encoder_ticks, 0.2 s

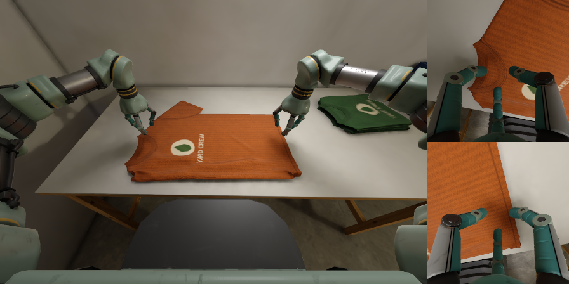R joints 103 44 -105 84 -112 102 -34, 557 -298 886, -1 0 -100, -75 -66 0, 46, tips 0 -31 147, 27 16 147, -27 15 147. L joints 94 44 -91 84 -124 113 -39, 560 290 886, -1 0 -100, 75 -67 0, 45, tips 0 31 147, 26 -15 146, -27 -15 146. Torso joints 265. Base. Head 0 48. Camera 105 0 1299, 67 0 -75, 0 -100 0
3217,2547,852,3008,774,3211,1662,46,0,-31,147,27,16,147,-27,15,147,3119,2544,1018,3001,632,3338,1606,45,0,31,147,26,-15,146,-27,-15,146,265,0,0,2048,2049,2593

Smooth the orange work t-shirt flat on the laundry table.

3193,2514,846,2935,783,3184,1561,46,0,-30,147,27,15,147,-27,16,147,3107,2510,1005,2927,640,3303,1509,46,0,31,147,27,-16,146,-27,-16,146,265,0,0,2048,2047,2593
